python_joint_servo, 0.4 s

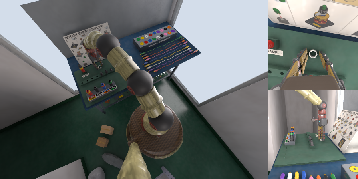R joints -12 49 18 59 0 53 0, 770 161 896, 0 0 -100, 21 -98 0, 47. Torso joints 268. Camera 34 165 1736, 36 -20 -91, -48 -88 1
arm.servo_j([-0.213, 0.862, 0.322, 1.022, 0.001, 0.928, -0.003])
arm.gripper.move(0.047)
torso.move(0.268)

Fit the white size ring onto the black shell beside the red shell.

arm.gripper.move(0.024)
